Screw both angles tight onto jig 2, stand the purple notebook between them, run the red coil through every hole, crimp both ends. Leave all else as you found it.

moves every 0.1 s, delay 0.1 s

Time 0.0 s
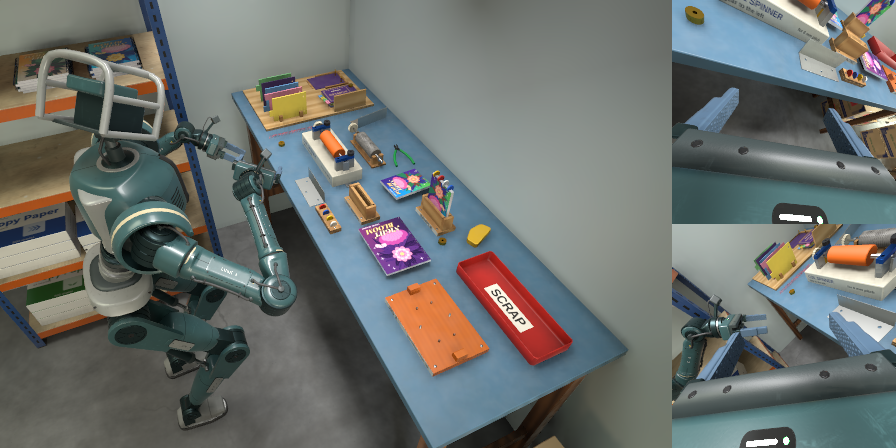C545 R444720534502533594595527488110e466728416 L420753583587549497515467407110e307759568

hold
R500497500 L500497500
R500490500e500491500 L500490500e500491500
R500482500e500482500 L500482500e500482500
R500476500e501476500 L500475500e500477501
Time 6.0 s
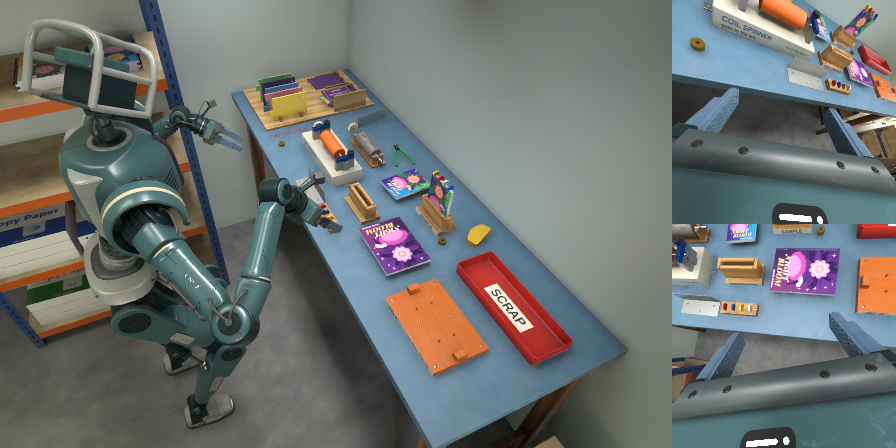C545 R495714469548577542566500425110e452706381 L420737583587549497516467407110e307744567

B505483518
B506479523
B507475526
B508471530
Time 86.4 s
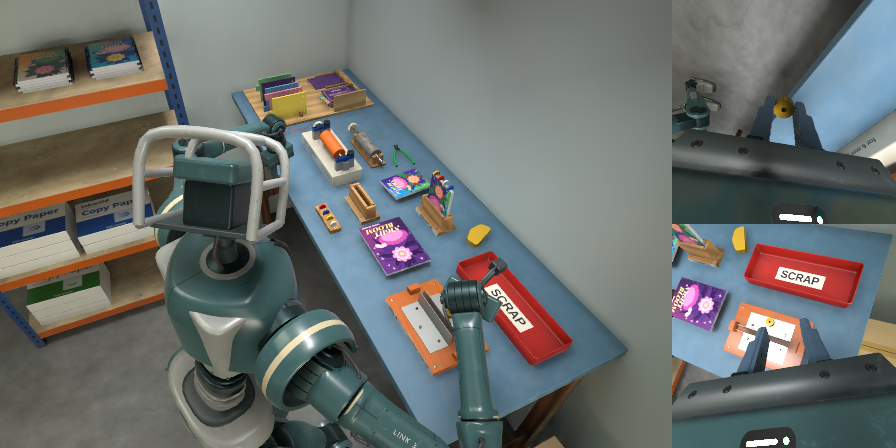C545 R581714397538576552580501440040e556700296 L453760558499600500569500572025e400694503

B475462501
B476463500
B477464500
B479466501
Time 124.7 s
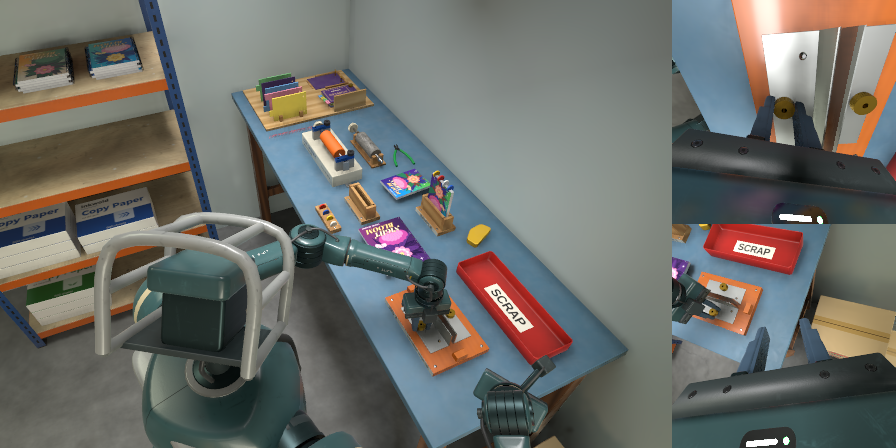C545 R586714350538576553581501441040e561700251 L558765416500600500600500491024e484700431

L501500501501558500500
L501500501500558500500
L501500500500558500500
L502500500501558500500
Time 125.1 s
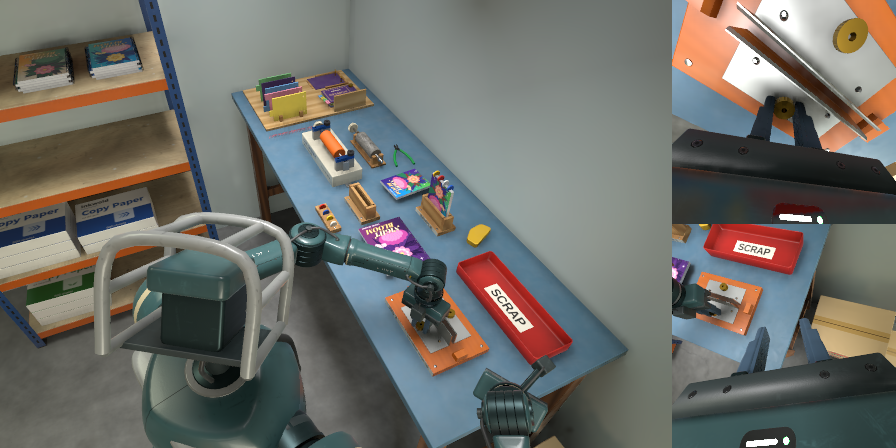C545 R586714350538576552581501441040e561700251 L557765416500600500560500420024e485699431

L502500500501558500500
L502500500500558500500
L502500500500559500500
L502500499500559500500
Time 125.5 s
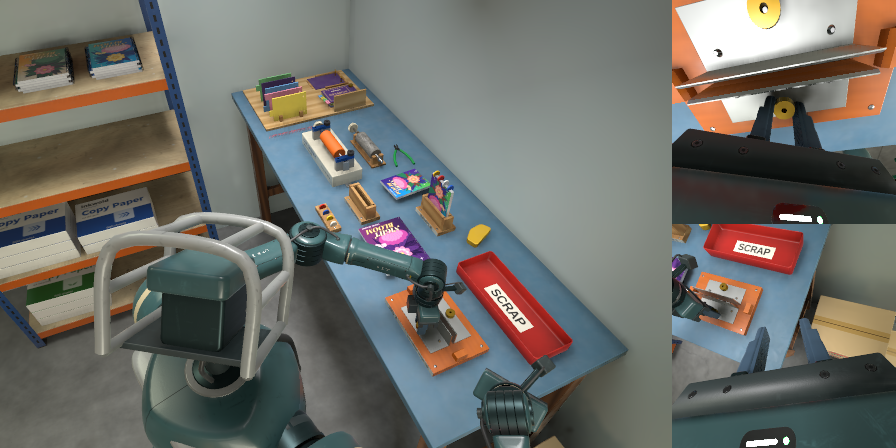C545 R586714350538576552581501441040e561700251 L557766416499600500480500402024e485699431

L502500499500558499500
L500500500500493500500
hold
hold
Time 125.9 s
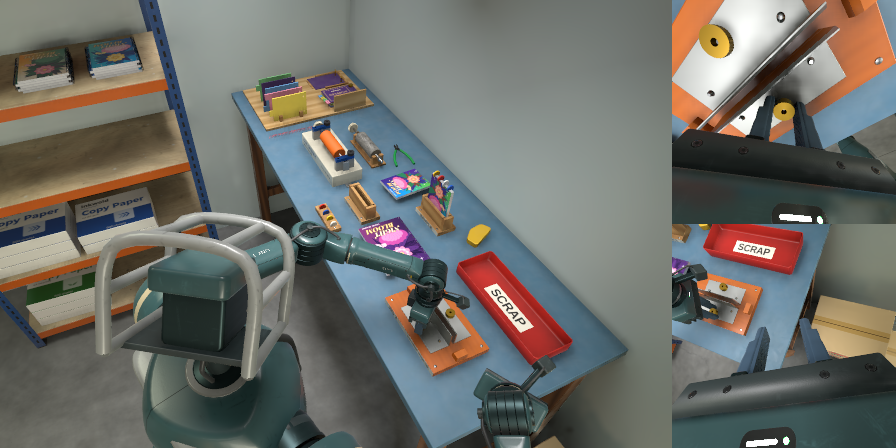C545 R586714350538576552581501441040e561700251 L558766416499600500464500407025e485698431

hold
hold
L500500500500499500512
hold
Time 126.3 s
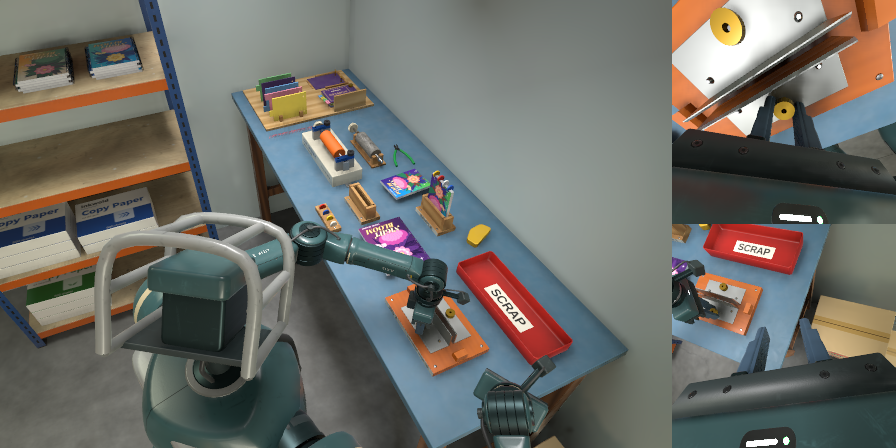C545 R586714350538576552581501441040e561700251 L557766416499600500466500406029e485698431

hold
hold
L500499500
L500489500
L500476500
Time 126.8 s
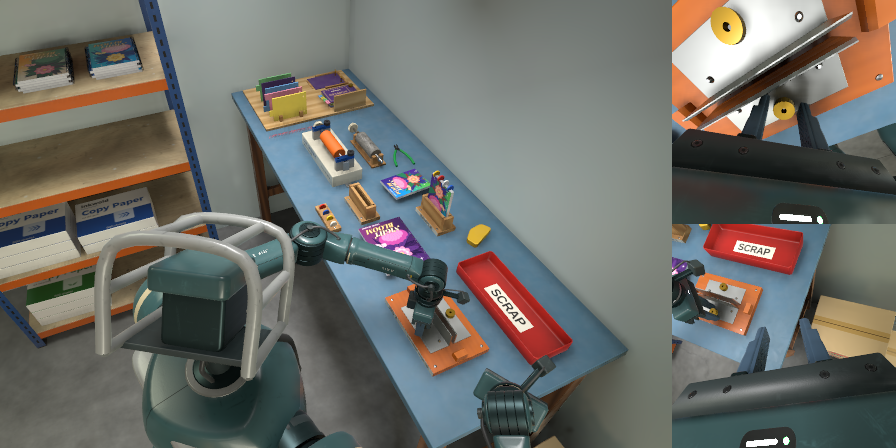C545 R586714350538576552581501441040e561700251 L557764416499600500466500406036e485698431

L500461501
L499453504500499499540
L500460522499487491540
L501473542498473483540
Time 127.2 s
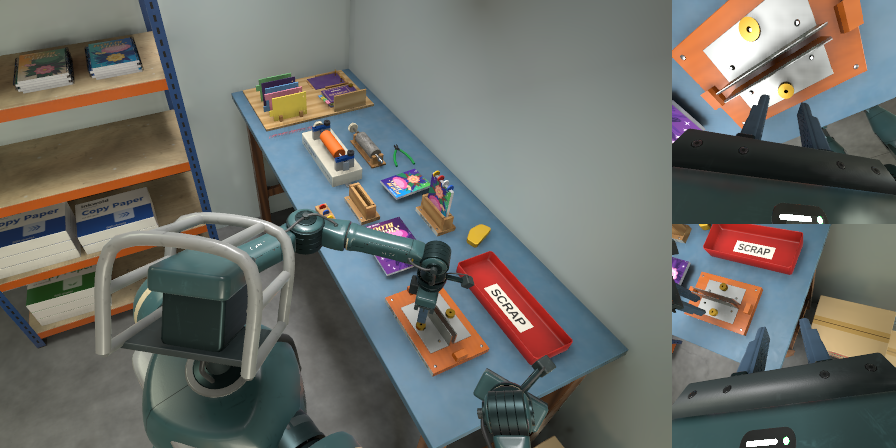C545 R586714350538576553581501441040e561700251 L558747419505600500473502404047e482689436

L500482556495465478533
L500484559492463475500
L497486559489463474500
L492488559486463474500
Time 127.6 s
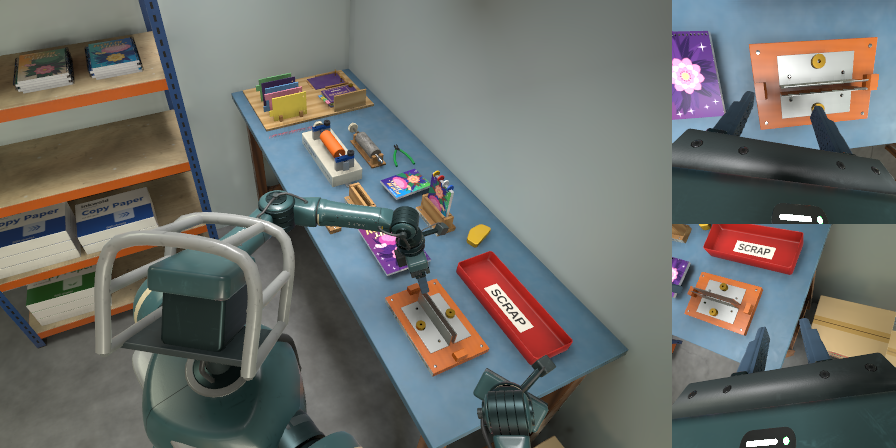C545 R586714350537576553581501441040e561700251 L557740443538592501524491403080e461691451

L485493557481464474500
L478499554478466473500
L470505548475469473500
L465508543473473473500
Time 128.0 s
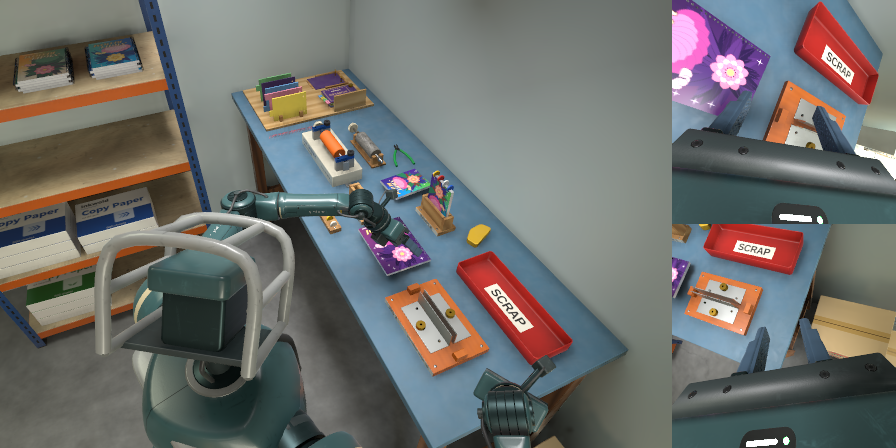C545 R586714350537576553581501441040e561700251 L549739466570572502555449434080e435700458

L462511540471476474500
L462512539470479475500
L468513534472483477500
L475514527476487481500
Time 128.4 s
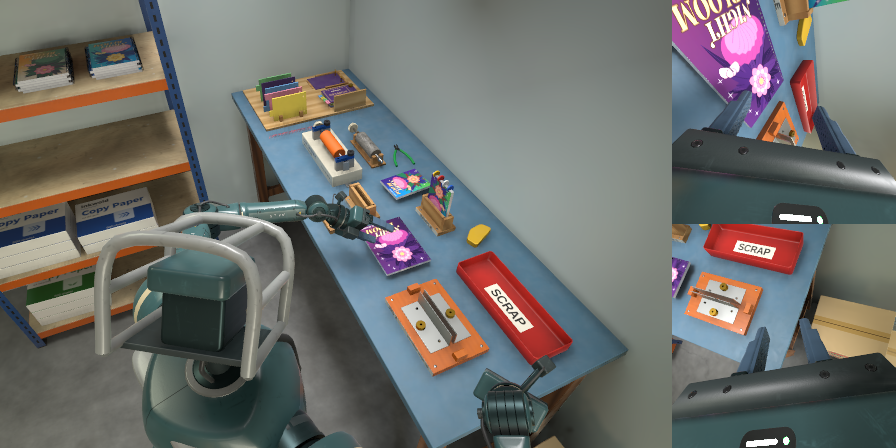C545 R586714350537576553581501441040e561700251 L533744481590544502543412481080e413709455

L485519516483492486500
L493522507489496491500
L498517502494498496500
hold
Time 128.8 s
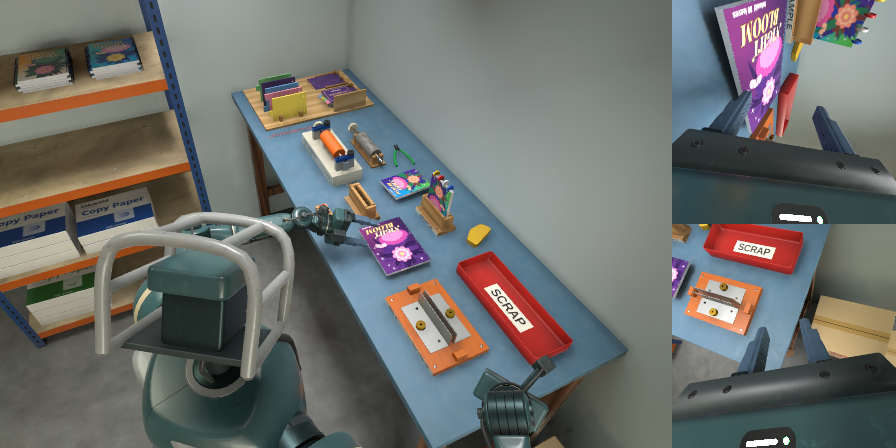C545 R586714350538576552581501441040e561700251 L529752486595531503531405502080e411720450

L501500499
hold
hold
hold
L501508497
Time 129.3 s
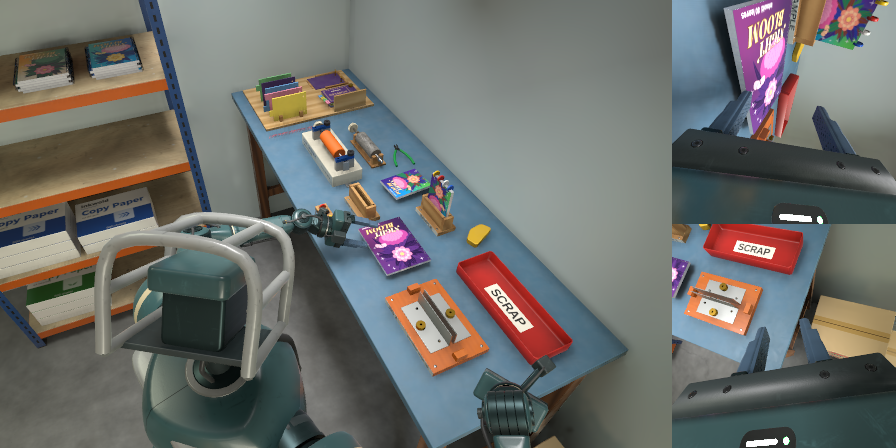C545 R586714350538576552581501441040e561700251 L529752486595531504531405502080e411721450

L502516495501499500500
L504519494
L507515495
L512509497
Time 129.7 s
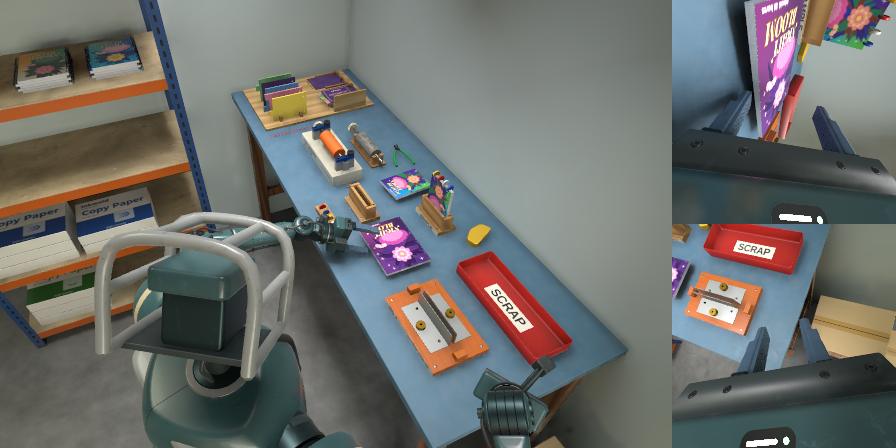C545 R586714350538576552581501441040e561700251 L531758484595531505531405501080e413725448

L515503499
L516500501
L514500501
L508500500
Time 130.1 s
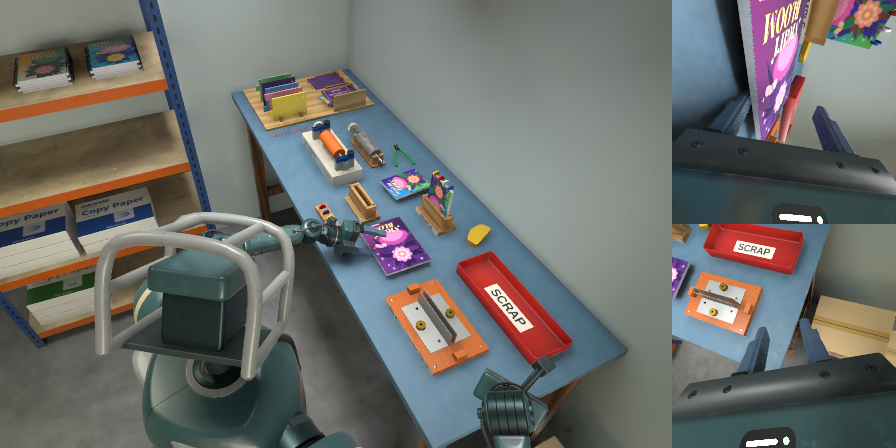C545 R586714350538576552581501441040e561700251 L537759484595531505531405501080e419726449

hold
hold
L500500500500500500460
L500500500500500500460
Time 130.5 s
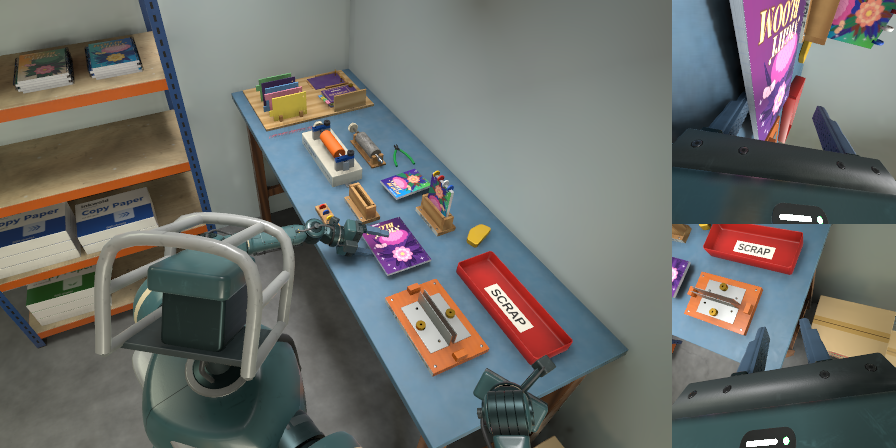C545 R586714350538576552581501441040e561700251 L538759484595531505531405501078e420726449

L500500500500500500460
L500499500500500500460
L500500500500500500460
L500500500500500500460
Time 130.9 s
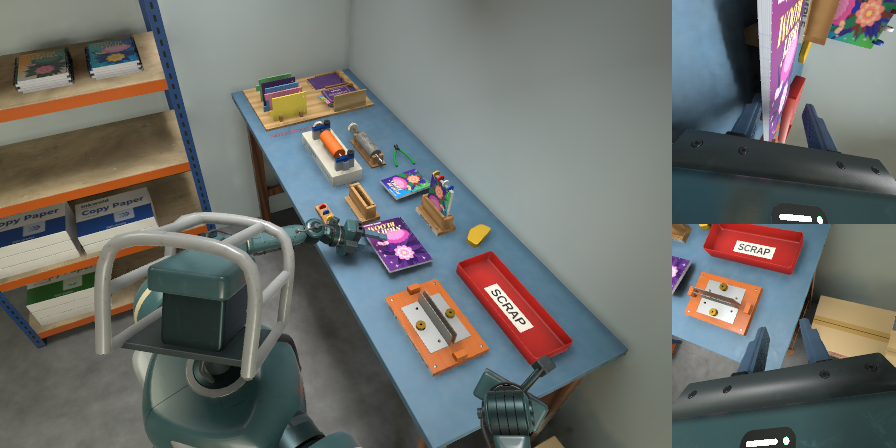C545 R586714350538576552581501441040e561700251 L538759484595531505531405501042e420726449

L500500500500500500460
L500500500500500500467
hold
hold
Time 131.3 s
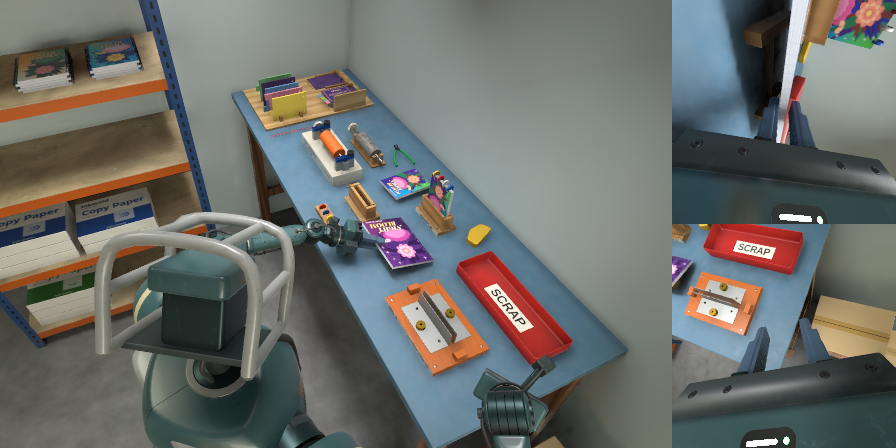C545 R586714350538576552581501441040e561700251 L538759484595531505531405501010e420726449

L500501500
hold
L499505499500500502500
hold
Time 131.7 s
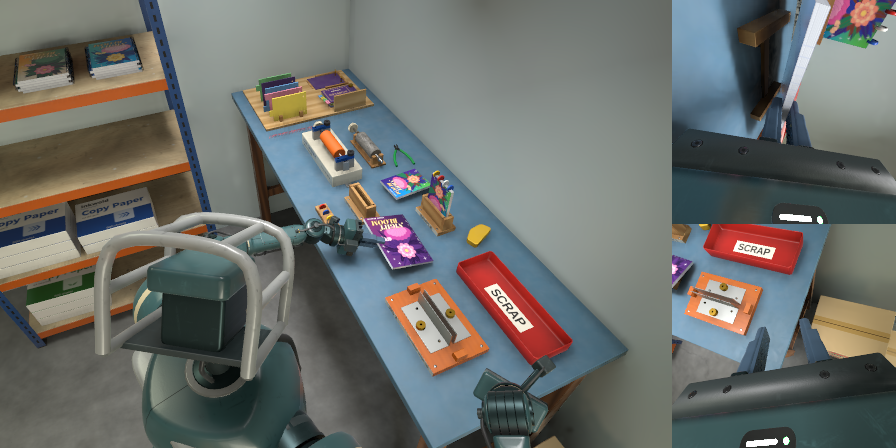C545 R586714350538576553581501441040e561700251 L538758484596529505529404502008e420726448

hold
hold
L499492500
L499478500
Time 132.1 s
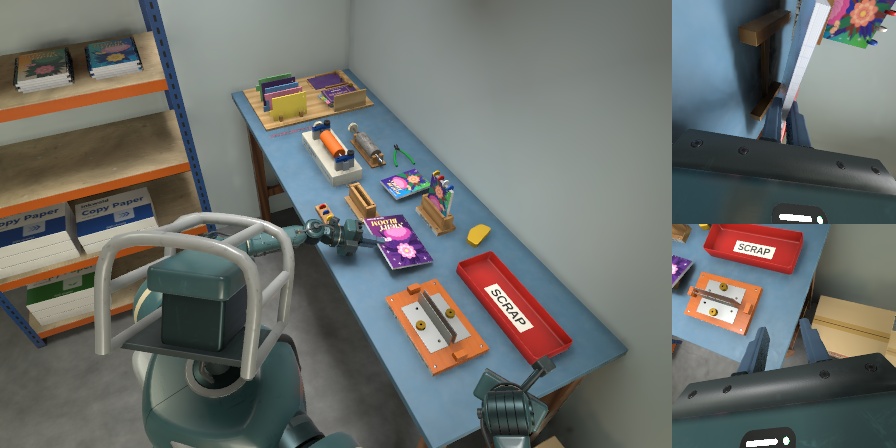C545 R586714350538576552581501441040e561700251 L538757483595530505530405502008e419725449

L499462500
L500455496501501499500
L501459482502505494500
R499500502501499501516 L502468465503510490500
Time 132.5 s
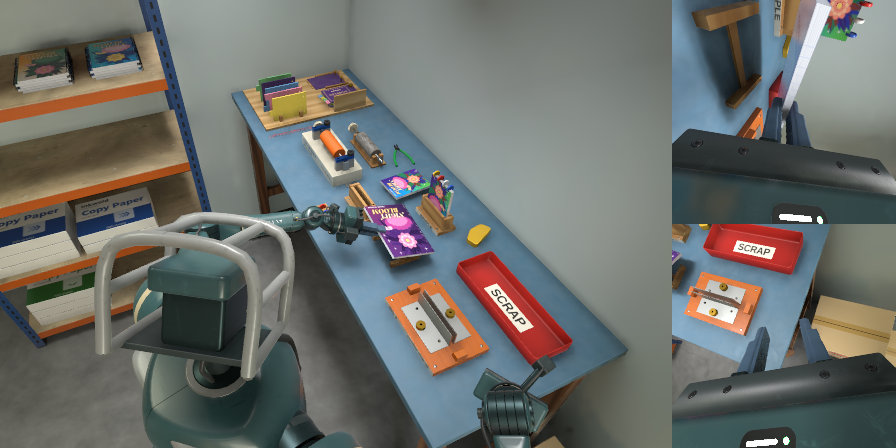C545 R586714350538576552581501441040e561700251 L538741481596529503529404499008e415715454

R496498514505495507500 L503477448505515486500
R493495527510489515500 L503479438506517482500
R491493536513485521500 L502483434506517480500
R490491541515483524500 L501483435506516480500
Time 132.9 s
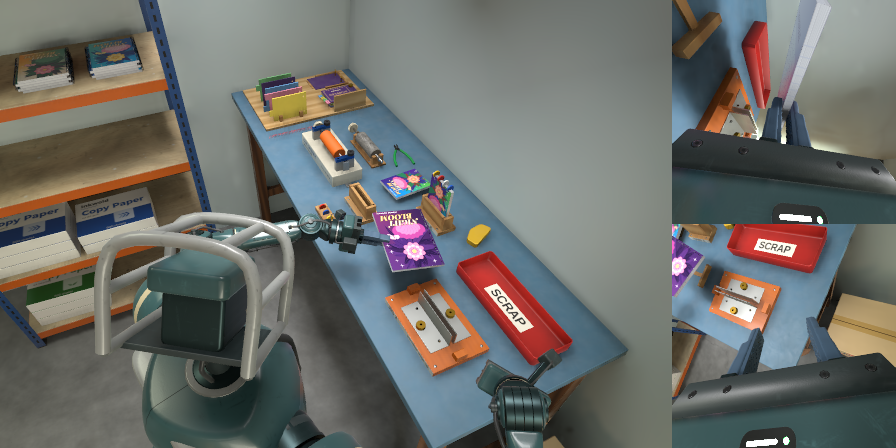C545 R584713360515574565586523454056e563704257 L539732457598506482504401488008e412728446

R488489543516482526500 L501483435506516479500
R488488543515481527500 L500482435506515479500
R489488541514480526500 L500483436505514479500
R489488540514480526500 L499483438505513479500
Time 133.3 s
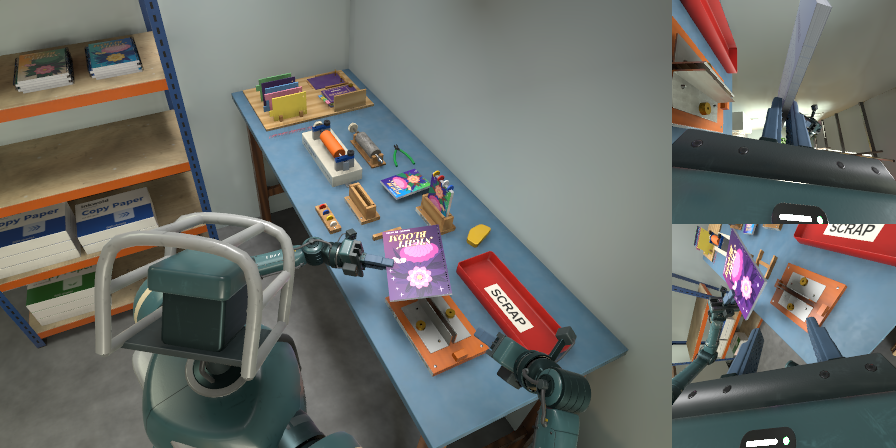C545 R579708378469556577577562486056e568713276 L539724429590480461472406483008e417744433

R490489535513481526500 L499487450504511482500
R490491530511483524500 L499491464503508487500
R488495526508487517500 L499495482501504493500
R486499522504492510500 L500498493
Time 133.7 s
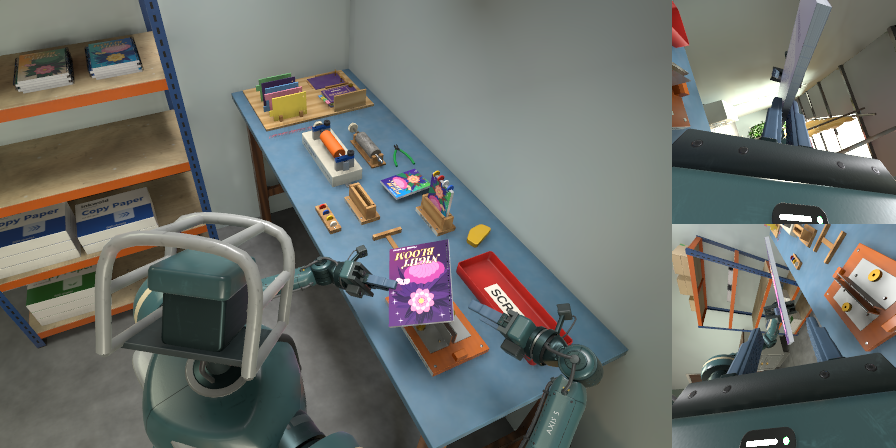C545 R574705391436528572552584514056e568718296 L538720414579465450452414484008e422751424

R490501513502497504500
L500500500
hold
hold
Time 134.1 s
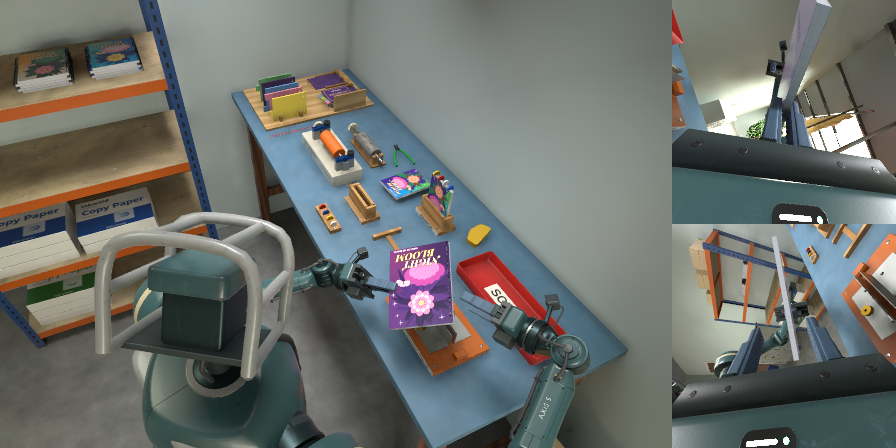C545 R571705395433524571549586517056e567719299 L538720413579465450452414484008e422751424

R494505507499500500480
R488510515
R484511519499500500500
R484509518
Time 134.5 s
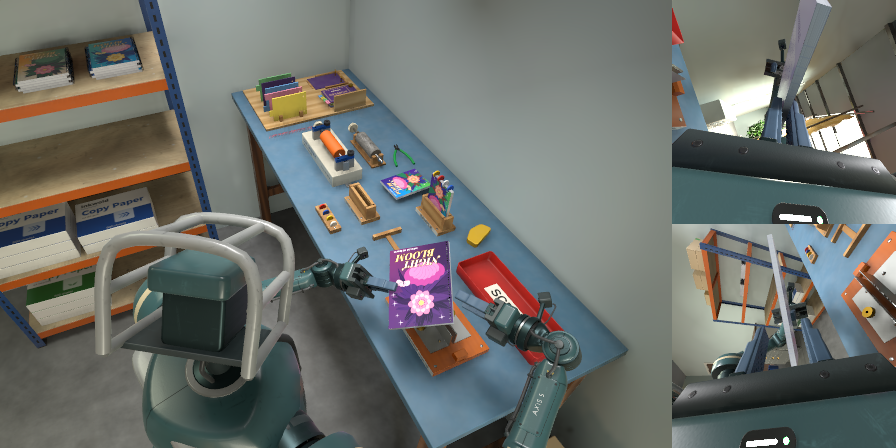C545 R567708400433525570548586516036e566721302 L538720413579465450452414484008e422751424

R485507516
R486506514
R491503509
hold
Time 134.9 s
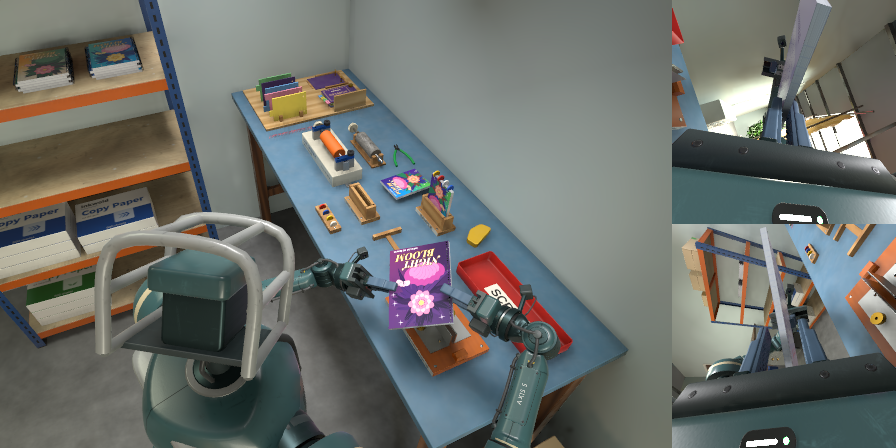C545 R561710405433525570549586516036e564723305 L538720413579465450452414484008e422751424

R500500500500501500500
R501500500500501500464
hold
hold
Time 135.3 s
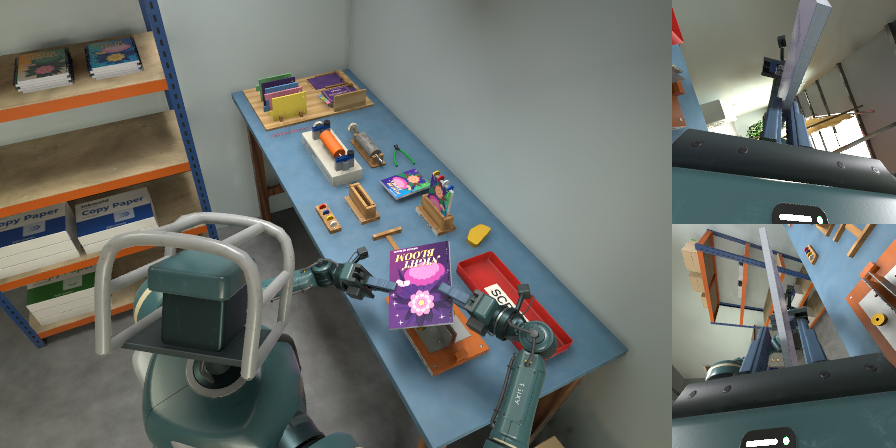C545 R562710405434525571549586515027e564723305 L538720413579465450452414484008e422751424

hold
hold
hold
hold
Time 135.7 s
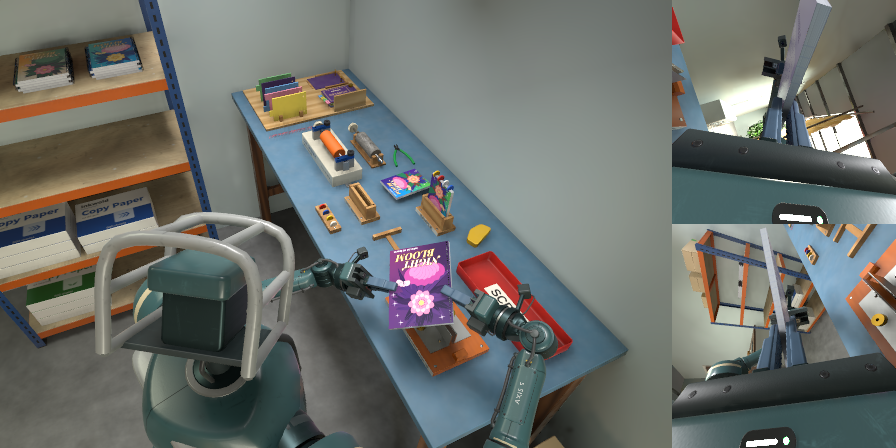C545 R562710405434525571549586516007e564723305 L538720413579465450452414484008e422751424

hold
Le503504494
Le506509485
Le510513477
L500500499e512514473
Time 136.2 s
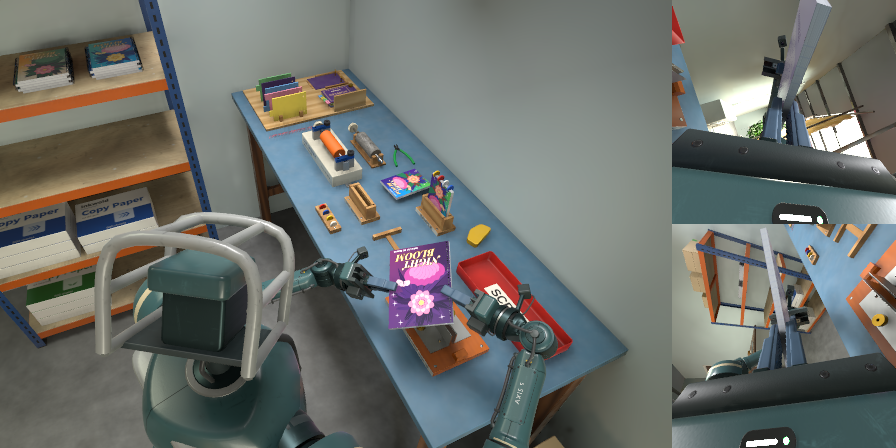C545 R562710405434524571549586516007e564723305 L538720414579465450452414484008e424754419

Le514513472
Le513510475
R500500500
hold
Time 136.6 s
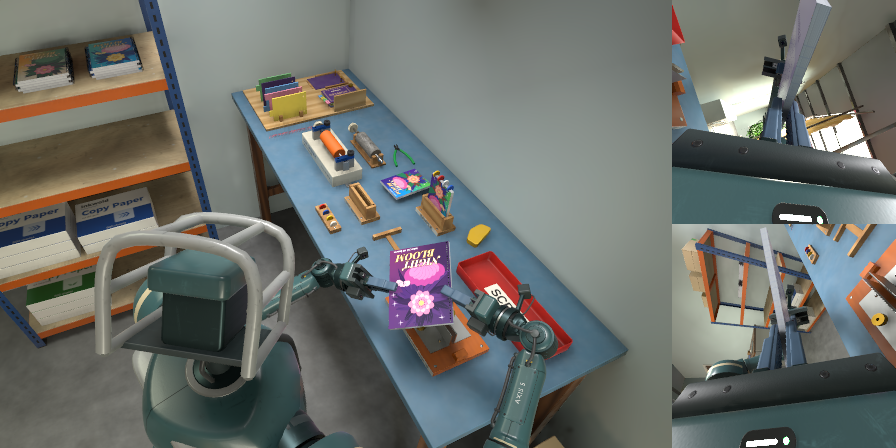C545 R562710405434525571549586516007e564723305 L538720413579465450452414484008e429758410

hold
L500500500500500500528
hold
R500500500500500500500
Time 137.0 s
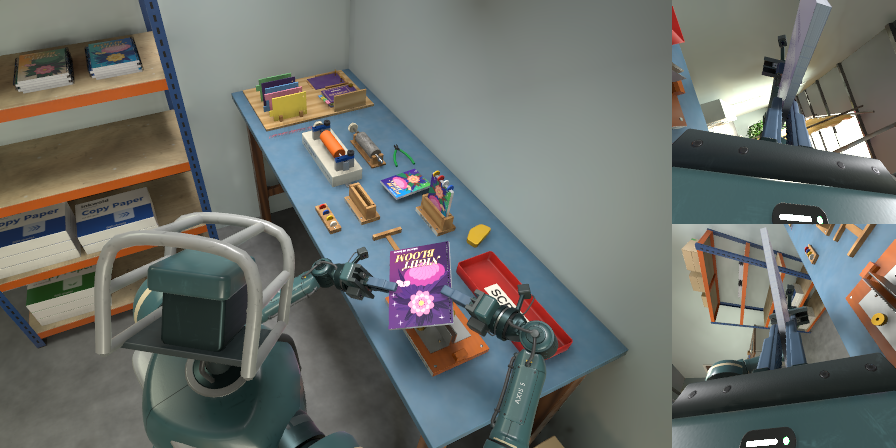C545 R562711405434525571549586515007e564723305 L538720413579465450452414484016e429757410

hold
hold
hold
L495502503
